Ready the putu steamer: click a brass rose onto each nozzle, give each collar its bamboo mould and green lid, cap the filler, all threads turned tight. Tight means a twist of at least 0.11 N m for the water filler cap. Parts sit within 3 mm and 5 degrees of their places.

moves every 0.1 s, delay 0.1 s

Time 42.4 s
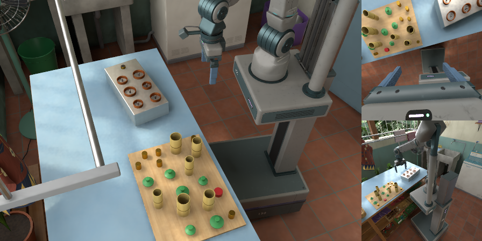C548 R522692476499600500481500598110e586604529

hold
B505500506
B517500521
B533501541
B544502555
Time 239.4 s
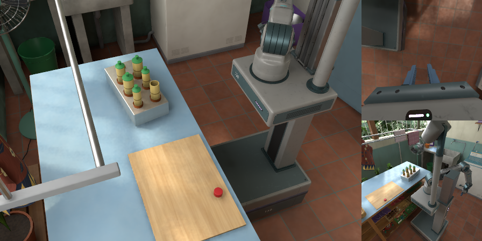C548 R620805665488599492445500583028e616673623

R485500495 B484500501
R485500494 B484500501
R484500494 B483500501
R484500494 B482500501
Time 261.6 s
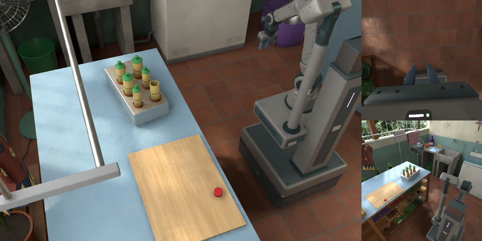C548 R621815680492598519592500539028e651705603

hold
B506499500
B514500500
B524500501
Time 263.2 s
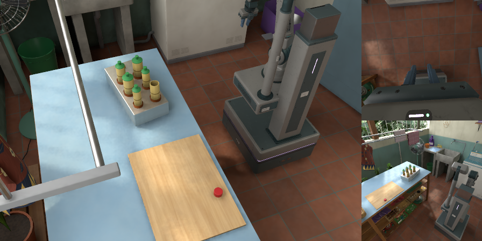C548 R598815745492598519593500538028e627705667

B567500498
B562500499
B556500500
B550500500
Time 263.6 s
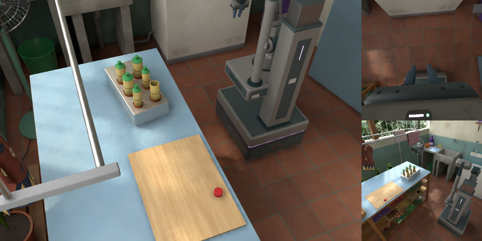C548 R588815771492598519593500538028e616705693

B542500499
B534500500
B524500500
B515500500
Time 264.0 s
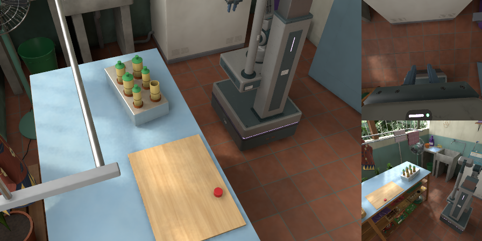C548 R581815787493598519593500538028e609705710

hold
B504500503
B507500509
B513501518
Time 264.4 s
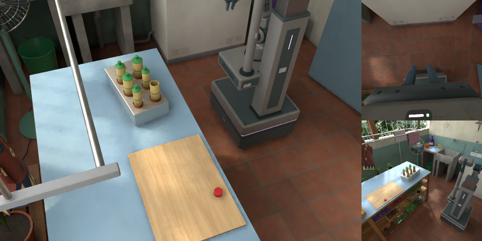C548 R579815791492598519593500538028e608705713

B518501526
R499500500 B524501534
B529501539
R499500500 B533502546
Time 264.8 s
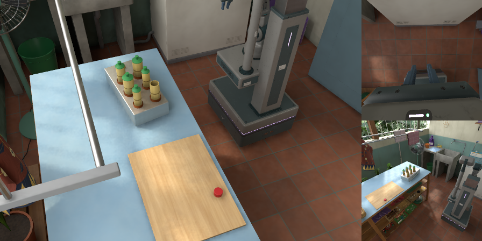C548 R570815794491598519590500544028e603705719

B537502553
B542503558
R499500500 B546503562
B550503568
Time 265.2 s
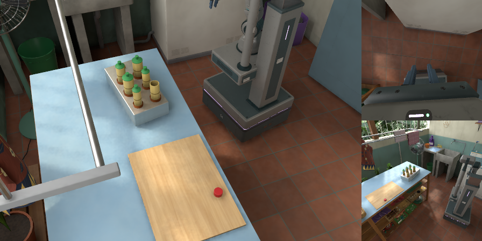C548 R547815798488598517582500557028e592705729

B552504572
B555504577
R500500499 B558505580
B560505582
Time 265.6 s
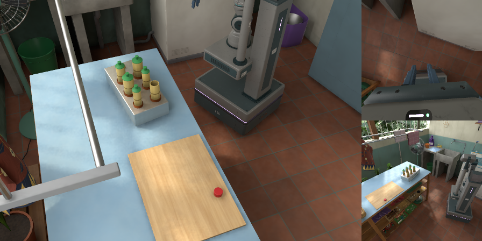C548 R516815799485598514569500573028e574705740

B562505585
B563506586
B564506588
B564506589
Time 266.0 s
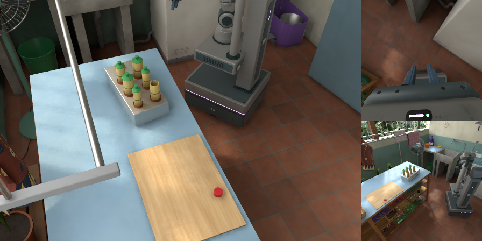C548 R479815791482598510549500587028e550705748

B564506587
B564506587
B563506586
B561505583
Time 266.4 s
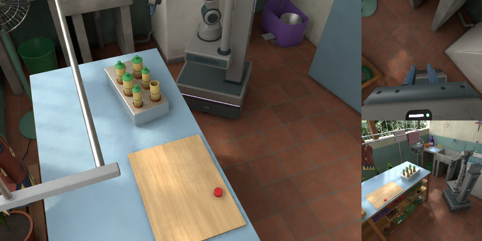C548 R444815774480598505525500597028e523705750

B559505580
R500500500 B557505578
B555505576
B552505571
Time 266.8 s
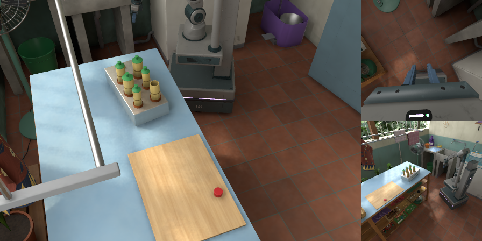C548 R416815750479598501502500600028e498705746

B548504565
B544504558
B540503552
R500500501 B536503546
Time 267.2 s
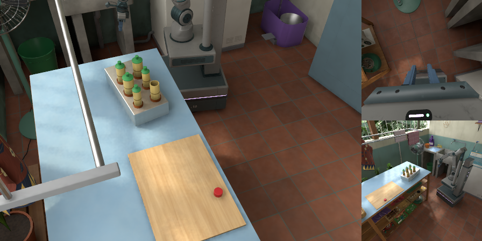C548 R397815725480598496481500598028e479705738

B532502538
B527502531
B522501523
B516501518
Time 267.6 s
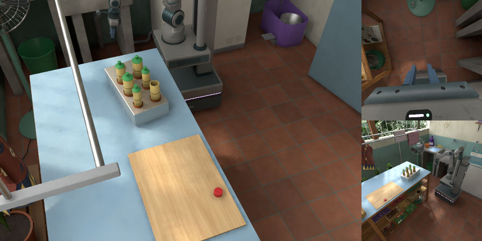C548 R388815707480598494468500595028e467705731

R500500501 B511501512
B506501507
B506501503
B516501501
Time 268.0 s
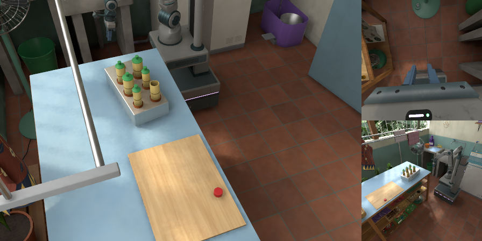C548 R384815701481598493465500594028e463705728

B531501501
B543501495
R499500500 B545500490
B536500489
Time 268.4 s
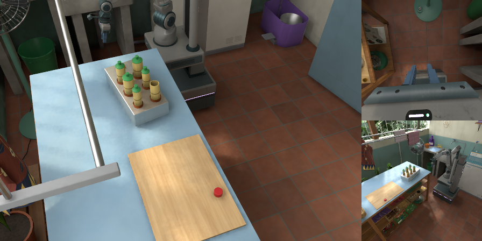C548 R376815695481598492463500593028e453705723

B520500489
hold
hold
hold
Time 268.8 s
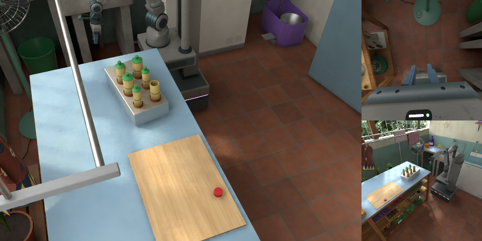C548 R365815694481598493465500594028e443705720

hold
hold
hold
hold
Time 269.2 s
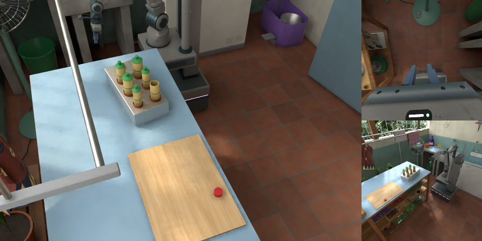C548 R365815694481598493465500594028e444705720

hold
hold
hold
R500503500
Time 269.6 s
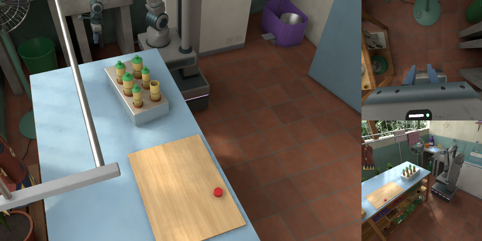C548 R366815693481598493464500593028e444705720

R500508500e500508500
R500515500e501516501
R500521500e501522501
R500526500e498523498
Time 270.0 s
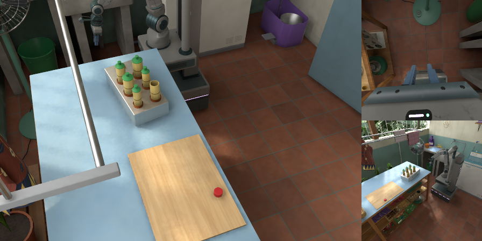C548 R366819693481598493464500593028e444708720

R500528500e497523497
R500525500e498522499
R500522500e500522500
R500521501e501522500
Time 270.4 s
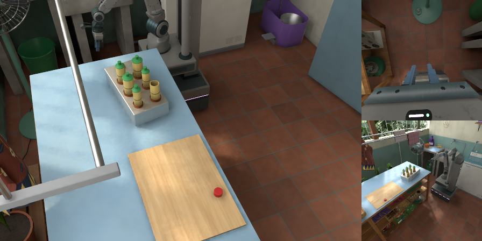C548 R366830693481598493464500593028e443718719

R500521500e501522500
R500521500e500522501
R500522500e500522500
R500521500e500522500
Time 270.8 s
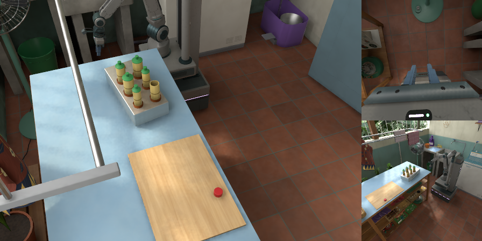C548 R366839693481598493464500593028e443727719

R500521500e500522500
R500521500e500522500
R500521500e501522501
R500517500e503522503
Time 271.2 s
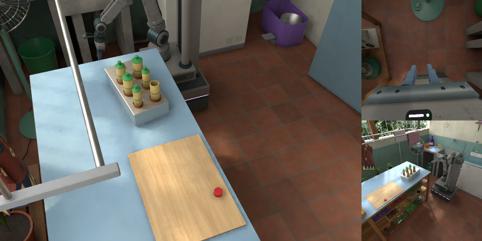C548 R366848693481598493464500593028e443736719

R500510500e503515503
R500503500
hold
hold
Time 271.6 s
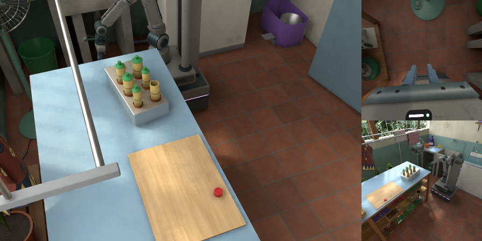C548 R366851694480598493464500593028e444742720

hold
hold
R500511496500500500505
R499523492500501500500
R499537488500502501500
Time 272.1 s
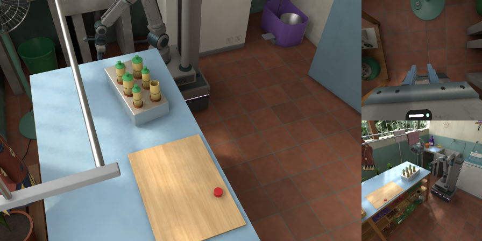C548 R366852693480598493464500593033e443742719

R499544485
R499548483499502501500
R499549483499502501500
R499548483499502501500
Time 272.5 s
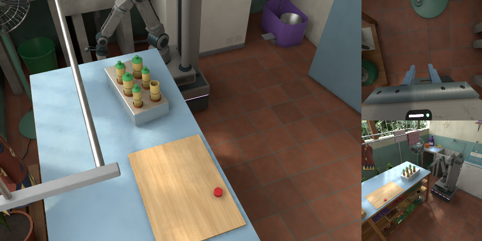C548 R365869687479598493467500594033e432746709

R499548482
R498548483500502501500
R499549483499502502500
R499548482499502502500
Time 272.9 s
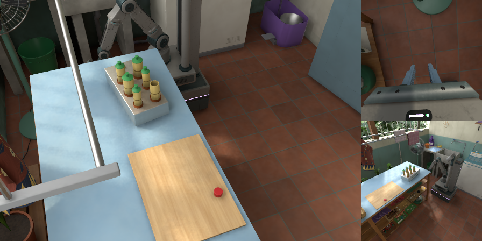C548 R364889680478597493469500595033e418756697

R499548483499502501500
R499548482
R499547484499502501500
R499539486
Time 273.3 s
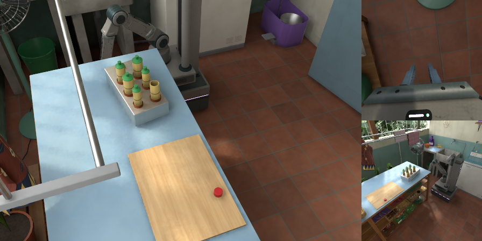C548 R364909673476597493472500596033e404770688

R499529489500501501500
R499516494
hold
hold
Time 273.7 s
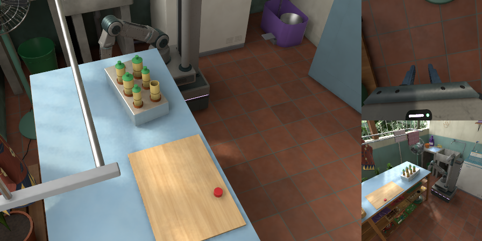C548 R363922668475597493473500596033e398781681

hold
hold
B507500503
B520500509
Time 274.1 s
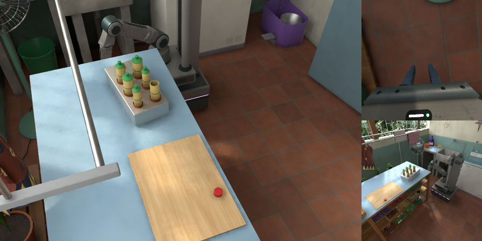C548 R363922668475597493473500596033e398781681

B535501517
B547501521
R500500499 B557501524
B563501526
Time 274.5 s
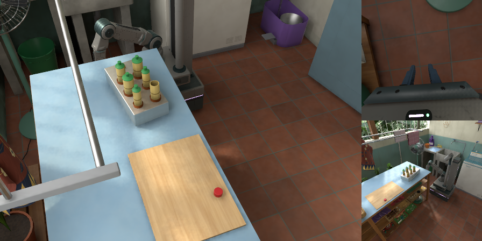C548 R353922657475597492468500595033e389781673

B565501530
R501500500 B564502531
B559501529
B550501524
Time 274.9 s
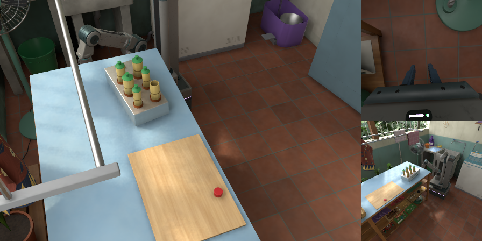C548 R336922636476597490460500592033e371781657

B538501517
R499500501 B525500513
B512500505
B509500499
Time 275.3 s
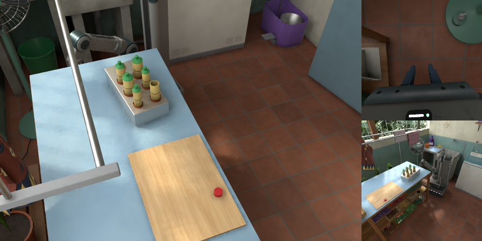C548 R327922625477597489456500590033e359781644

B516500496
B531500493
B544500490
B555499487
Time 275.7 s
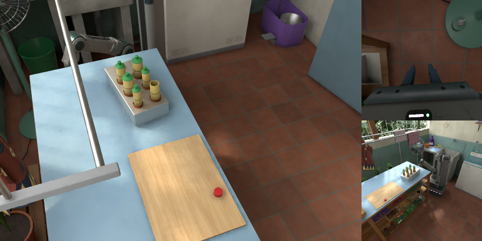C548 R319922622477597489457500590033e353781642

B562499485
B566499485
B568499486
B567499486
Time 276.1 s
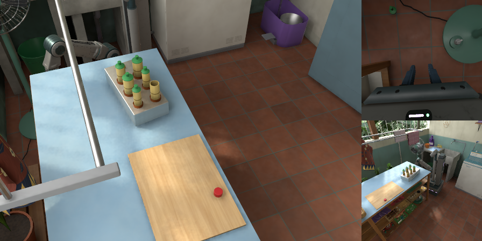C548 R294922613476597490460500592033e329781632

B563499486
B555499489
B546499491
B535500493
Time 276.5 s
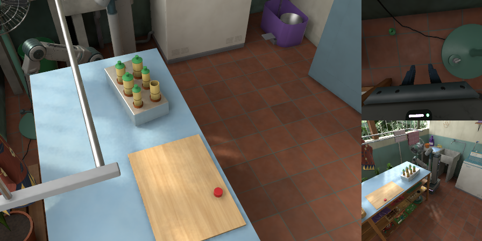C548 R268922606476597491464500593033e304781623

B522500496
hold
hold
hold
